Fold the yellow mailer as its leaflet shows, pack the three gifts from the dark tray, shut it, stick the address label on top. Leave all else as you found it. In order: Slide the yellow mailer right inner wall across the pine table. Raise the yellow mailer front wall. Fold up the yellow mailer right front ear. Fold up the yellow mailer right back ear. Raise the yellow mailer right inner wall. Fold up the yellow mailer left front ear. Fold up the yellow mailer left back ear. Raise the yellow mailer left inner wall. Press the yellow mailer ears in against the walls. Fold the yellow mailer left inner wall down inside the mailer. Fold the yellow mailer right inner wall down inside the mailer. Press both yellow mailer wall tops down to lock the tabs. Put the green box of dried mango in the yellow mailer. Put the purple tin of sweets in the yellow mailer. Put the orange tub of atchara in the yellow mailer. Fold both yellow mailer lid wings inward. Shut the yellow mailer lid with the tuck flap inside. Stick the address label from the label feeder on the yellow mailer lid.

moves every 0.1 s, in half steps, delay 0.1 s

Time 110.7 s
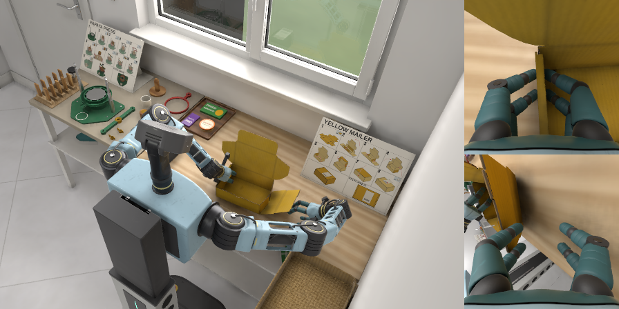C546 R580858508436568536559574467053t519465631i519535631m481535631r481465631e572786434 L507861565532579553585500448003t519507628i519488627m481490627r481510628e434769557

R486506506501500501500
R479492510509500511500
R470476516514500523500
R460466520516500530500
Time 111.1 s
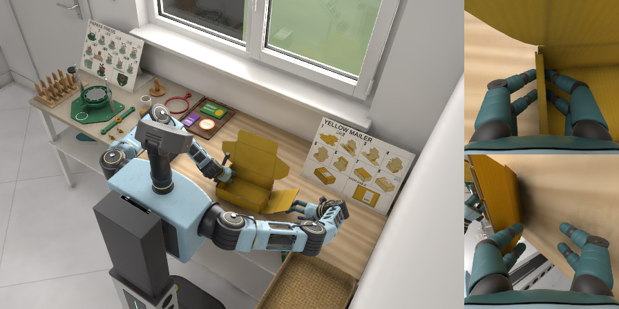C546 R577858509432563538555578470054t519465631i519535631m481535631r481465631e571787435 L507861565532579553585500448003t519507628i519488627m481490627r481510628e434769557

R456464524517500531500
R452464526516500527500
R451466524514500525500
R449468526513500524500
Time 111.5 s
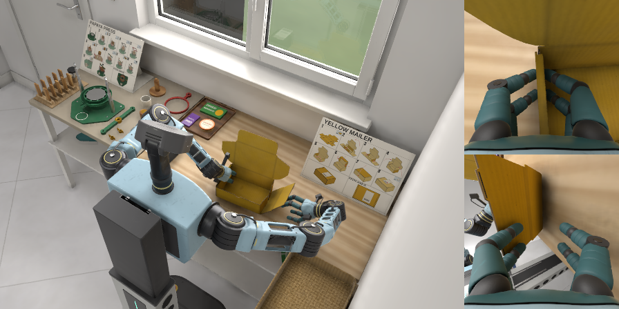C546 R569852514423548543542588477054t519465631i519535631m481535631r481465631e571790435 L507861565532579553585500448003t519507628i519488627m481490627r481510628e434769557

R448472527513500524500
R446478528513500524500
R446480528514500523500
R444486528513500521500
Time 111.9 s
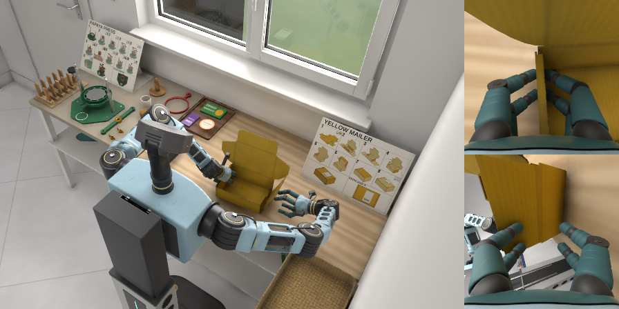C546 R561848518418534546529594484054t519465631i519535631m481535631r481465631e570792436 L507861565532579553585500448003t519507628i519488627m481490627r481510628e434769557

R444488528511500520500e490514513
R448492527506502508500
R453494524497502494500
R462494519489504477500
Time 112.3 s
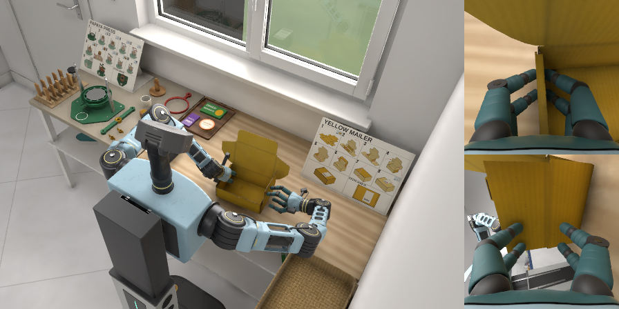C546 R552846523416526548523596487054t519465631i519535631m481535631r481465631e569793437 L507861565532579553585500448003t519507628i519488627m481490627r481510628e434769557

R469496514483504466500
R475498511479504459500
R477502511479504456500r500499501
R479504510479506456500
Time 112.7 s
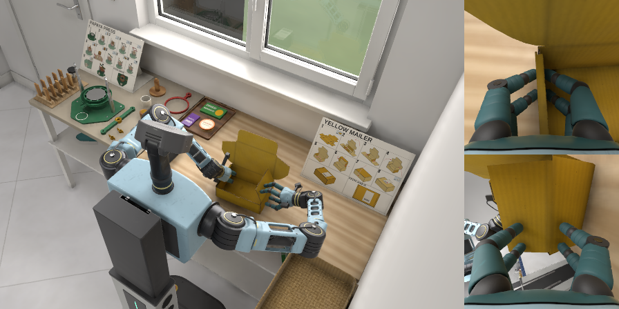C546 R548846525425548545542588477054t519465631i519535631m481535631r481465631e572787434 L507861565532579553585500448003t519507628i519488627m481490627r481510628e434769557

R480506509480506455500
R482508507480504455500
R482508507479504453500r500501500e506454523
R483510509479504453500e504450533
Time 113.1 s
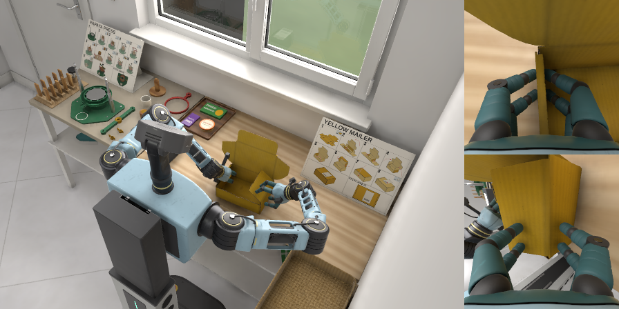C546 R546848526439568541559574467054t519465631i519535631m481535631r481463632e573781433 L507861565532579553585500448003t519507628i519488627m481490627r481510628e434769557

R484512507479504453500r500502500
R486514506480502455500
R487514504480502455500r500502500
R486512506479502453500
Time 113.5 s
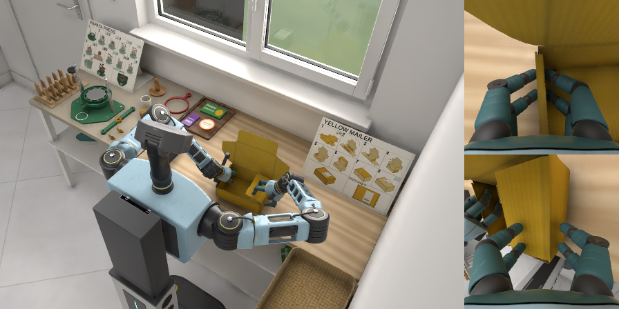C546 R544851527462587532576549458054t519465631i519535631m481535631r481465631e573772440 L507861565532579553585500448003t519507628i519488627m481490627r481510628e434769557

R484510507479502453500
R482510507479502453500
R482512510480502452500
R480512509480502452500r500499500
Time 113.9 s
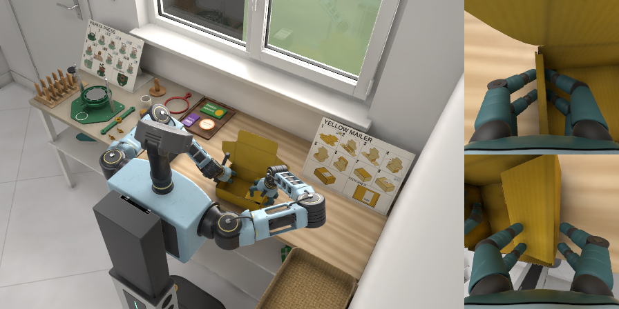C546 R542853528486597521585523452054t519465631i519535631m481535631r481466631e571765451 L507861565532579553585500448003t519507628i519488627m481490627r481510628e434769557

R483510509480502455500e459470586
R489506506486500466500
R492504503r500499500
Rm500498500
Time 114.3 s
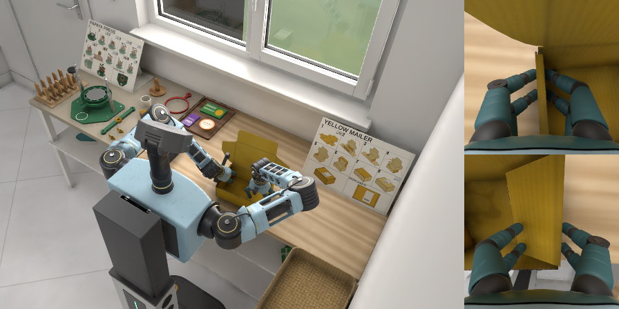C546 R541854530505599513587502451055t519465631i519536631m481537631r481466631e566762461 L507861565532579553585500448003t519507628i519488627m481490627r481510628e434769557

Rm500497500r500499500
hold
Ri500498500m500496500r500499500
R504502501503500497500t500505500i500499500m500499500r500505500
R513506504508500491500i500500499m500499500
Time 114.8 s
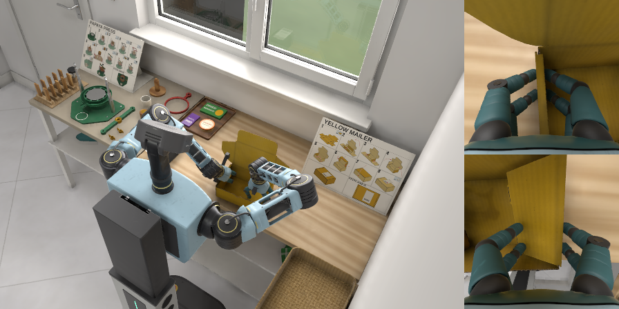C546 R541854530507599513587500451055t519465631i519536631m481537631r481465631e565761462 L507861565532579553585500448003t519507628i519488627m481490627r481510628e434769557

R520508508514500489500t500505500i500500499m500500499 Li501526483m501523485r501488495
R523510514520498486500t500505500i500501500m500501500r500505500e507516490
R521510518521498484500t500505500i500500501m500501500r500500501e508524489 Li501526483m501522485r501487494
R521512521524496482500t500505500m500500501r500499500 Li501526484m501521486r501486494
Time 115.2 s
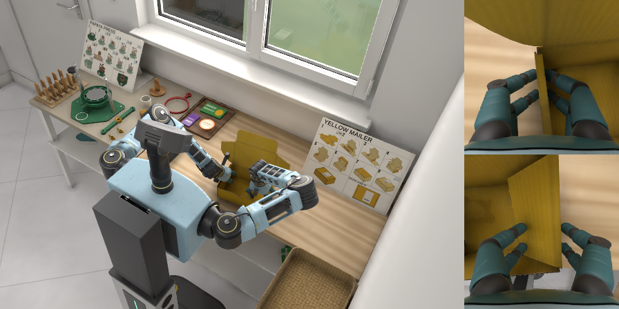C546 R544855532513597521588499452049t519471631i519536631m481538631r481468631e566762462 L507861565532579553586500448003t519507628i519488627m481492627r481511629e434769557

R521512521525496480500t500505500r500499500
R521514524527496482500t500505500
R521514524527496482500t500505500r500501500
R520514525528496480500t500505500r500501500
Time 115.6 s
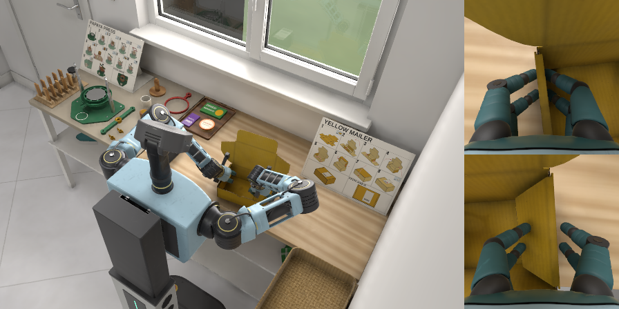C546 R548858536523591536588496453042t519478631i519536631m481538632r481465631e567766460 L507861565532579553586499448003t519507628i519488627m481492627r481511629e434769557

R520514525528496480500t500504499i500490499m500490499r500510499 Li501526484m501521486r501486494
R520514525528496480500 Li501526484m501520486r501485493
R520510520525498486500t500504498i500490498m500490498r500511498 Li501526484m501519487r501484493
R516506510518498496500t500506499i500493499m500493499r500508499 Li501526484m501519488r501483493
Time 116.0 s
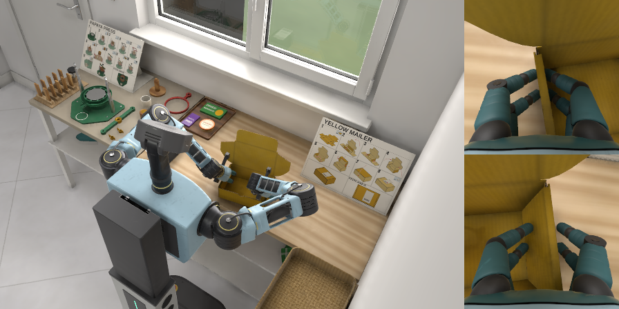C546 R551860540530582548589494455032t519481630i519529631m481530631r481471631e567769460 L507861565532579553586499448003t519507628i519488627m481493626r481513629e434769557

R513500501514500506500t500506499i500495499m500495499 Li501526484m501519488r501483493
R510498496510500513500i500496500m500496500r500505500 Li501526484m501519488r501483493
R510498496509500514500t500506499i500496499m500496499 Li501526484m501519488r501483492
R508498494509500514500t500507499i500495499m500495499r500506499e513514467 Li501526484m501519488r501483492
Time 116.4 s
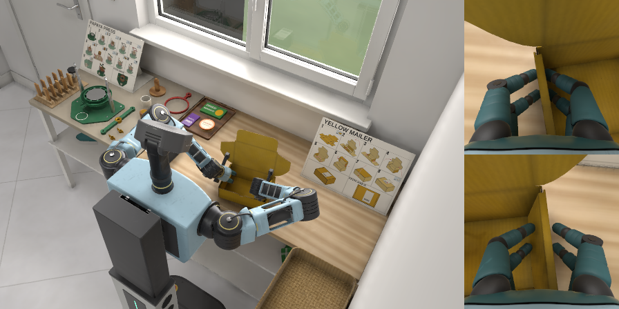C546 R553860541527579555589501455023t518483630i519523630m481524630r481477630e569772456 L507861565532579553586499448003t519507628i519488627m481493626r481513629e434769557

R507498496509500514500t500508498i500494499m500494499r500508498e511516469 Li501526484m501518488r501483492
R504498496507500516500t500509498i500493499m500493499r500509498e510518470 Li501526484m501518488r501482492
R506496497509502517500t500510497i500492498m500492498r500508498 Li501526484m501518488r501482492
R504496496510502521500t500512497i500492498m500492498r500508498 Li501526484m501518488r501482492
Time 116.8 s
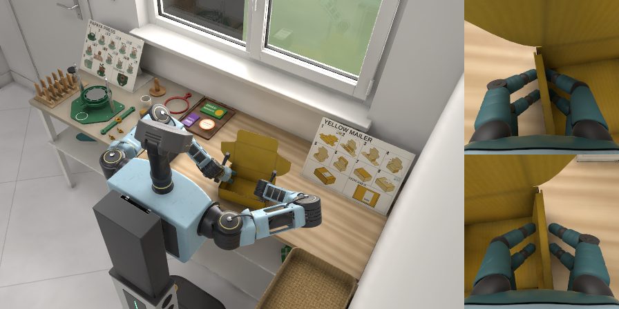C546 R554860541520578559589511456014t518486631i519516629m481519629r481484629e570774451 L508861565532579552586499448003t519507628i519488627m481493626r481513629e434769557

R504498496509502514500t500513496i500492498m500490498r500509498 Li501526484m501518488r501482492
R501498499499500499500t501514495i500493498m500489497 Lt499480488i501526484m501518488r501482492
R499500501490502482500t501515494m500487496r500509497 Li501526484m501518488r501482492
R496502501486502472500t501516493i500492497m500486495r500510496 Li501526484m501518488r501482491
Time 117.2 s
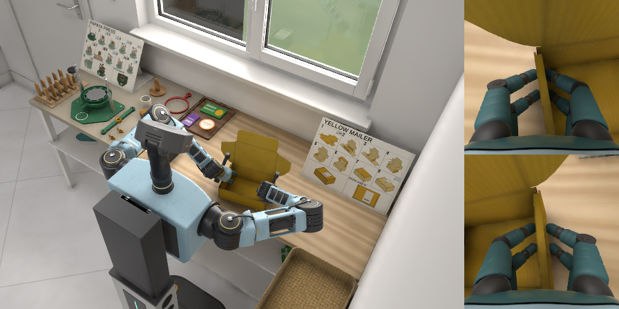C546 R554860541518578560589513456011t518486631i519514629m481519629r481486629e571775450 L508861565532579553586499448003t519507628i519488627m481493626r481513629e434769557

R496504501487502473500t500516493i500490496m500485494r500511495 Li501526484m501518488r502482491
Ri500487495m500484494r500512495 Li501526484m501518488r502482491
Rt500515493i500485493m500483493r500513494 Li501526484m501518489r502482492
R501502499t500515493i500482492m500481492r500514494 Li501526484m501518489r502482492
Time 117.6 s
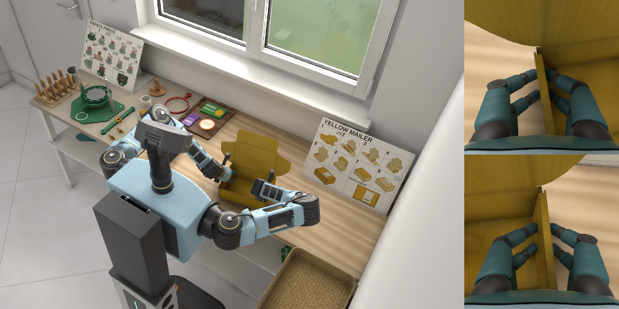C546 R553860541527578556589501455010t519489630i519516629m481518629r481486628e569775454 L508861565533579552586499448003t519507628i519488627m481493626r481513629e434769557

Rt500516493i500481491m500480492r500515494 Li501526484m501518489r502482492
Ri500480490m500479490r500515493 Li501526484m501518489r502482492
Rt500517492i500479490m500479490r500516493 Li501526484m501517489r502482491
Ri500479489m500478489 Li501526484m501517489r502482491
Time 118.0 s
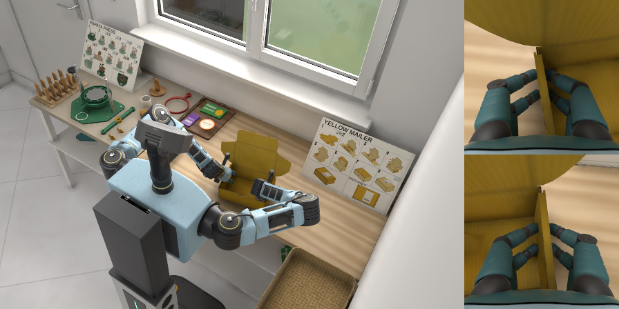C546 R554860541528578556589500455007t519490630i519514628m481516629r481490627e569775454 L508861565532579553586499448003t519507628i519488627m481493626r481513629e434769557

Rt500517491i500479489m500478489 Li501526484m501517489r502482491
Rt500519491i500478489m500477489r500515492 Li501526484m501518489r502482492
Ri500477488m500476488r500516491 Li501526484m502518489r502482492
R500498500503502508500t500520490i500476487m500475487r500517490e503494494 Li501526484m502518489r502482492
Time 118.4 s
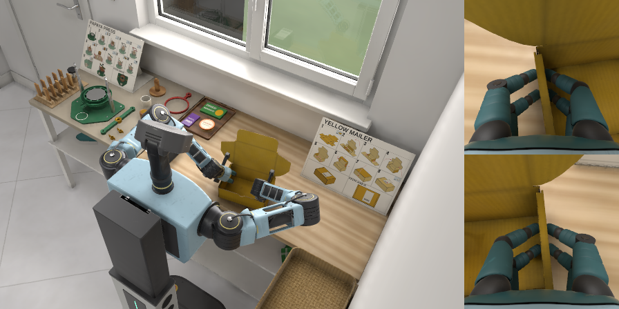C546 R554860541528578555589500455003t519492629i519512628m481514628r481494626e569775455 L507861565532579553586499448003t519507628i519488627m481493626r481512629e434769557

R501498499506502517500t500520489i500475485m500474486r500518490 Li501526484m502517489r502482492
R504496499509502523500t500521489i500474485m500473485r500519489 Li501526484m502517489r502482492
R504496499510502524500t500522488i500474484m500472484r500519488 Li501526484m502517489r502482492
R506494497509502525500 Li501526484m502517489r502482491
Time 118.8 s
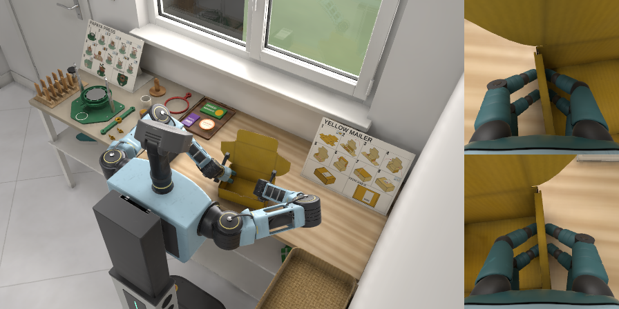C546 R554860541521579558589509456003t519491630i519510628m481515629r481495626e570774452 L507861565532579553586499448003t519507628i519488627m481493626r481512629e434769557

R506494497509502525500 Li502526484m502517489r502482491
R504494499507502518500t500524486i500477486 Li502526484m502517489r502482491
Li502526484m502517489r502482492
R500496500500504497500 Li502526484m502517490r502482492
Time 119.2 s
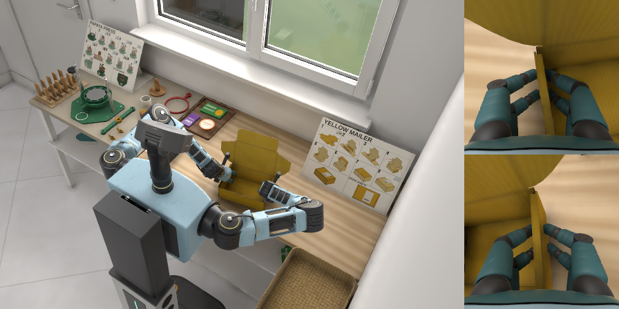C546 R554860541512578561588520457003t518490631i519508627m481515629r481495626e571774448 L508861565532579553586499448003t519507628i519488627m481493626r481512629e434769557

R499498501496504487500 Li502526484m502517490r502482492
R497500503493504482500 Li502526484m502517490r502482492
R496500501493504479500 Li502526484m502517490r502482492
R496502501491504477500 Li502526484m502517490r502482491
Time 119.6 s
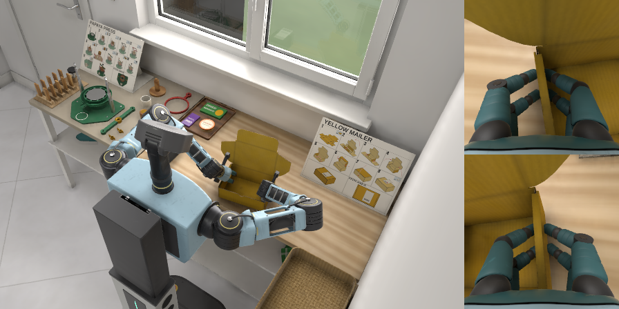C546 R554860541519579559589511456003t518490630i519509628m481514628r481495626e570775451 L508861565532579553586499448003t519507628i519488627m481493626r481512629e434769557

R494502500491502477500 Li502526484m502517490r502482491
R496502501e489492531 Li502526484m502517490r502482491
Re493496518 Li502526484m502517490r502482491
Ri500474484r500520487 Li502526484m502517490r502482491
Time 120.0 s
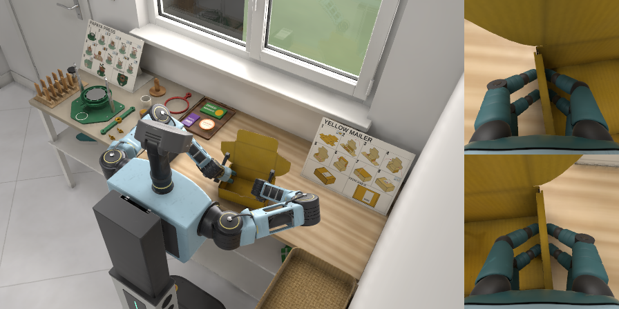C546 R554860541527578556589500455003t518492629i519511628m481514628r481495626e569774455 L507861565532579553586499448003t519507628i519488627m481493626r481512629e434769557

Lt499480488i502526484m502517490r502482491
Li502526484m502517490r502482491
Li502526484m502517490r502482491
R497500497500502500500 Li502526484m502517490r502482491
R491500492500504500500 L496502501501502501500i502526484m502517490r502482491
R489500486500506500500 Li502526484m502517490r502482491
R486500483500508500500 Li502526484m502517490r502482491
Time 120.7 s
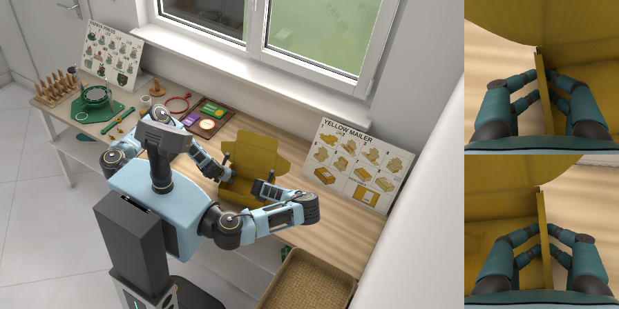C546 R553860540528578555589500454003t518492629i519511628m481514628r481495626e569774455 L507861565532579553586500448003t519507628i519488627m481492626r481512629e434769557

R486500483 L496502501500504500500i502526484m502517490r502482492
R486500483499506499500t500519490i500476487m500475487r500517489 Li502526484m502517490r502483492
R486500483497506500500t500517491i500479489m500479489r500514491 L496502501i502526484m502518489r502483492
R486500483499508501500t500514493i500482491m500482492r500511493 Li502526484m502518489r502484492
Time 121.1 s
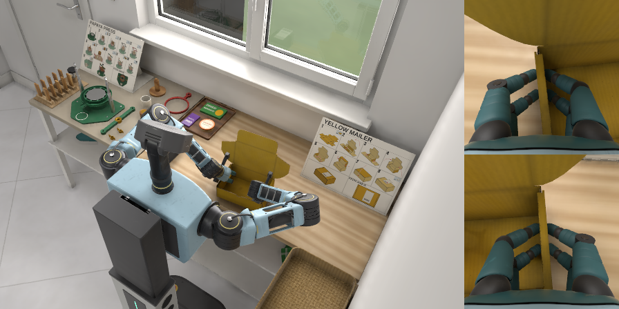C546 R551860538531578554587500451003t519493629i519512628m481514628r481494626e569775454 L507861565533578552585500447003t519507628i519488627m481491627r481511628e434769557

R484502482t500516493i500480490m500481491r500514492 L496504501499502501500t499481489i502525484m502519489r502484493
R484502482500506500500t500515493i500482491m500482492r500512493 Li502525484m502519489r502485493
R484502482500506500500t500517491i500479488m500479489r500516490 Li502525484m502520488r502485493
R484502482500508500500t500519489i500475486m500476487r500519488 L497504500500500500500i502525484m502520488r502486493
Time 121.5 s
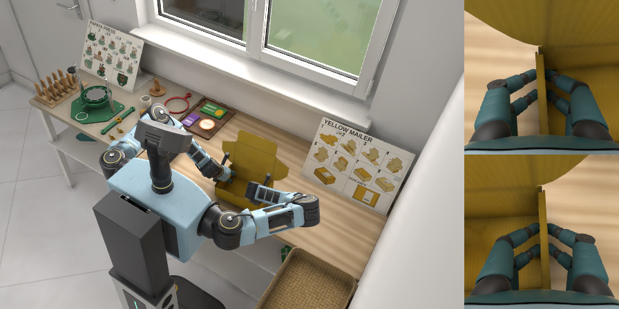C546 R549860535532578553585500448003t519493630i519512628m481513629r481493626e569776454 L507861565534579552584500445003t518508628i519489627m481490627r481510628e433768558

R487502484t499521488i500472483m500473485r500522485 Li502525484m502520488r502486493
Rm500474485 L499504501500500500500i502525484m502521488r502487494
L499504501i502525485m502521488r502488495
Li502525485m502521488r502488495
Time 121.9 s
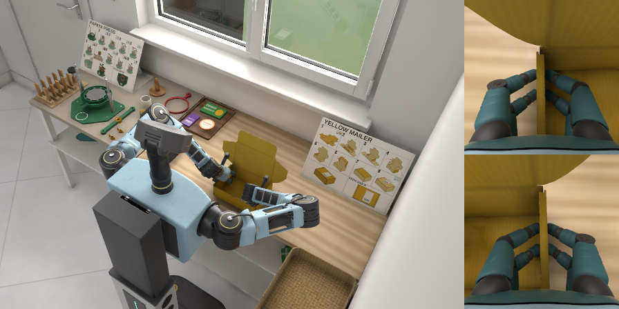C546 R547860533534578552584500445003t519493630i519512628m481513628r481493626e569776454 L507861565534579551583500445003t518508629i519489627m481490627r481510628e433768558

Li502525485m502521488r502488495
Li502525485m502521488r502488495
Rt500516491i500478488m500480489r500517489 Lt500485492i501519489m501517491r501491496
Rt500506498i500492497m500493497r500506497 Lt500495498i500507497m500506498r501497499
Rt500499500i500501500m500501500r500499500 Lt500501500i500499500m500499500r500501500
Rt500497500i500503500m500503500r500497500 Lt500503500i500497500m500497500r500503500
Rt500495499i500505500m500505500r500495500 Lt500505500i500495500m500495500r500505500
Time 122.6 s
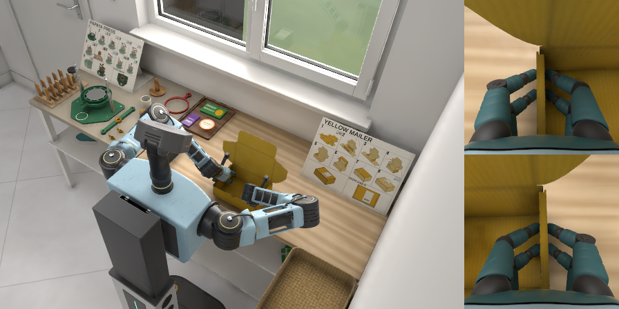C546 R547860533534578552584500445006t519491630i519514629m481514629r481492627e569777454 L507861565534579551583500445006t518510629i519487627m481488627r481511628e433768558

Rt500485500i500512501m500512501r500486502 Lt500512501i500488502m500489502r500511501
Rt500484501i500512502m500512502r500482504 Lt500515502i500488503m500489503r500513502
Rt500489501i500507502m500506502r500489504 Lt500510502i500493503m500493503r500509502
Rt500497501i500501502m500500502 Lt500504501i500498502r500504502
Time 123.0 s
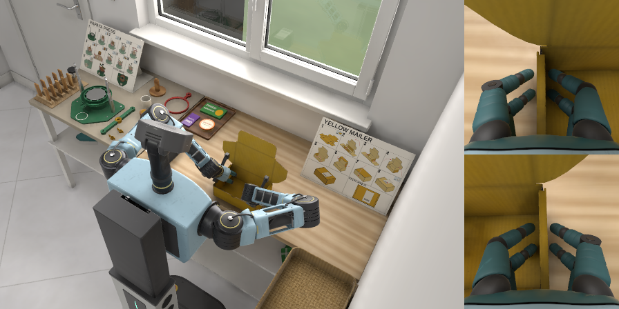C546 R547861533534579552584501445030t519477630i519524630m481525630r481479629e569777453 L507861565534579551584500445029t518522630i519477629m481479629r481521629e433769558

Ri500499501m500498501 Lm500499501
Lm500499501r500500501
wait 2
Li500500501
R497496497497500500500 L497496497499500501500
R494476489489500506500 L490474487490500507500
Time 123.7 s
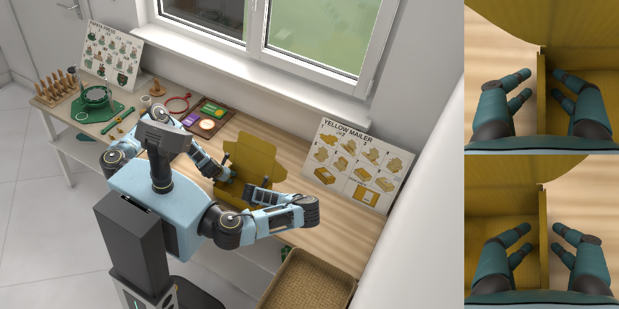C546 R547861533534579552584501445031t519476631i519524631m481524631r481476631e569777453 L507861565534579551584500445031t518524631i519477631m481476631r481524631e433769558

R490454482479500513500 L483452475479500513500
R487442476469500520500e507442493 L476442465469498520500
R484442476462500524500e503440497 L474444460463498523500e487464501
R486448477459498527500e500448503 L477448460460498526500e483458500
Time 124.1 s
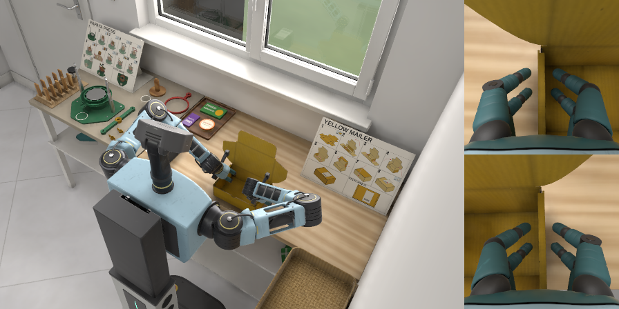C546 R546855530529585544584500445031t519476631i519524631m481523631r481476631e570771452 L505856562529585544584500445031t518524631i519477631m481476631r481524631e431763558

R487452479459498527500 L477452460459498527500
R487452479459498527500 L479450462458500526500
R487454479460498526500 L477454463458500526500
R499468479465500521500 L474468477463500523500
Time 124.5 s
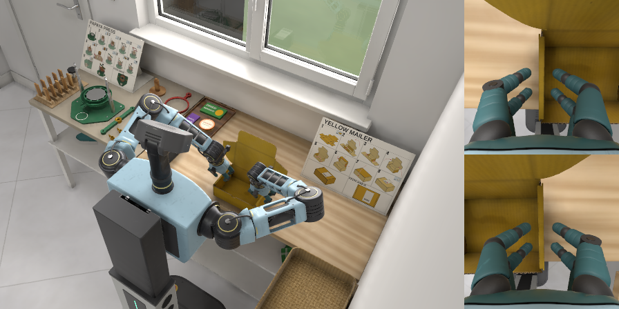C546 R544847526514597521584500446031t519476631i519524631m481523631r481476631e570763452 L500847555513597522584500446031t518524631i519477631m481476631r481524631e427757559

R508486480470500518500 L472484494470500518500
R518498482476500516500 L470498507476498516500
R521504482480500514500 L472504511479498513500
R516502484486498509500 L479504507
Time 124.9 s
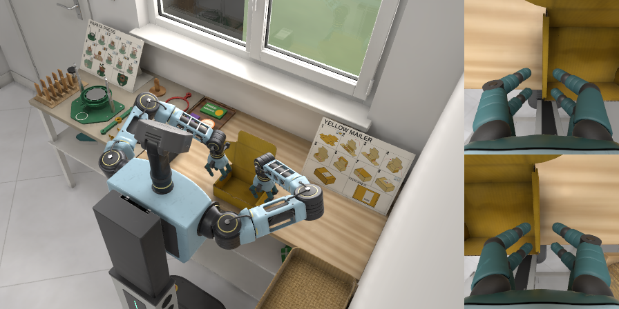C546 R545844523504600506584500446031t519476631i519524631m481523631r481476631e570763453 L496844553504600506584500446031t518524631i519477631m481476631r481524631e425757559

L489500503493500504500
hold
R499498499500500500500
hold
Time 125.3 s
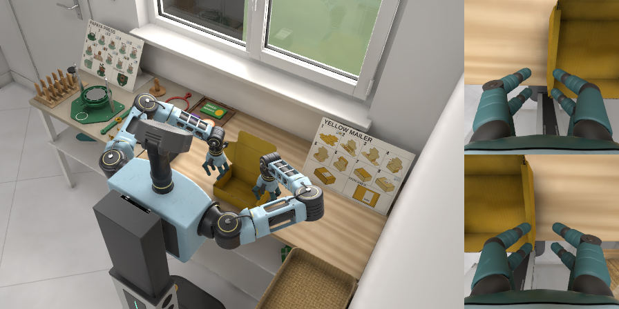C546 R547844521500600500585500447031t519476631i519524631m481523631r481476631e570763452 L494845554500600500585500447031t518524631i519477631m481476631r481524631e423759560

hold
R499500499
hold
R499500496
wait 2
R499500499
hold
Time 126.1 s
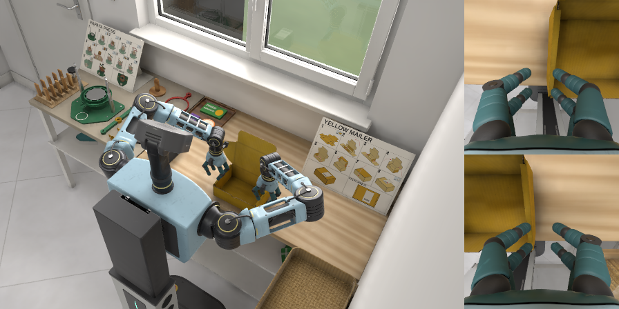C546 R547845521500600500585500447031t519476631i519524631m481523631r481476631e570763452 L494845554500600500585500447031t518524631i519477631m481476631r481524631e424759560

hold
R497506500 L496506499
R494512500 L494514500
R494516500 L494518500
R496518499 L497518500
R499518499 L499516499
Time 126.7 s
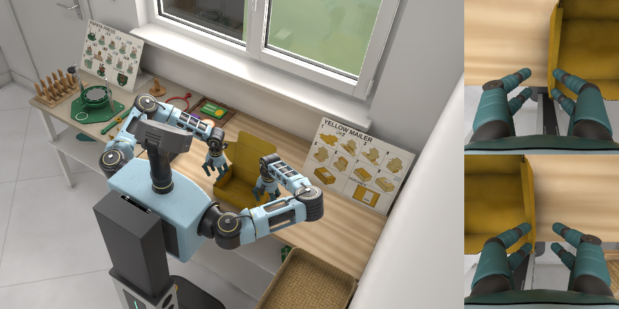C546 R546846521500600500585500447031t519476631i519524631m481523631r481476631e570764453 L493847554500600500585500447031t518524631i519477631m481476631r481524631e424760560

R499516499 L499516499
R499518499 L497522500
R500522497 L497526500r500502501
Rt499499500r500499501
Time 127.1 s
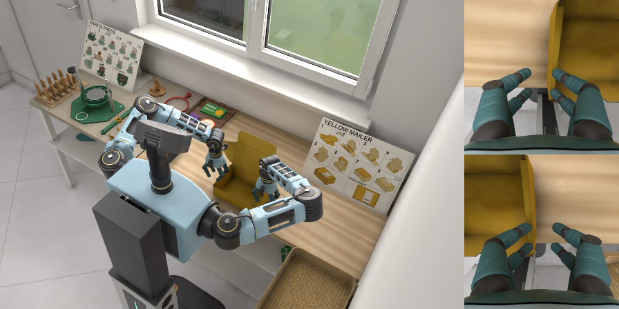C546 R546848521500600501585501447030t519477631i519524631m481523631r481477630e570765453 L494848554501600500585499447030t518523630i519477631m481476631r481522630e424761560

R501520499t499498501r500498501
Lt501502502r500503502
Rr500498502
Rt500497501r500497502 Lr500504503
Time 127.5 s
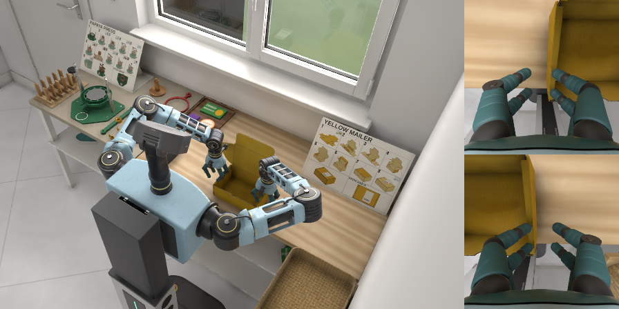C546 R546849521499600502585502447030t518478630i519524631m481523631r481477630e570766453 L494848554502600500584498447030t518522630i519477631m481476631r481522630e424761560

Lt501503502
Rr500497502 Lr500505503
hold
R506492497t500497502r500496503 L492498500t500504502
R511450491e503468486 L487458496r500506503
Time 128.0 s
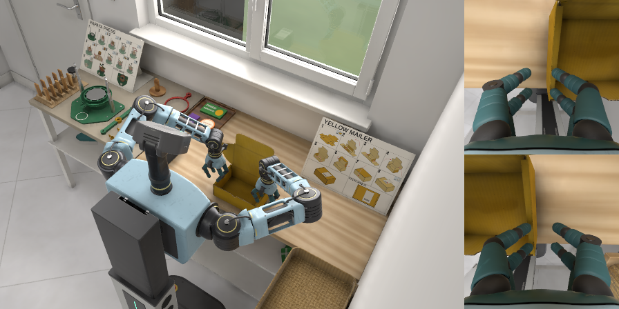C546 R546849521499600501585502447031t519477631i519524631m481523631r481477630e570766453 L494848554502600500584498446030t519523631i519477631m481476631r481522631e424761560

R527416479t500497501 L466430483t500503501r500505502
R548394457t500500499r500500501 L438416461t500500499r500501500e441440500
R568400435t500502499r500502499 L405428439t500498499r500498499
R583412425 L389448430t500498499r500497498
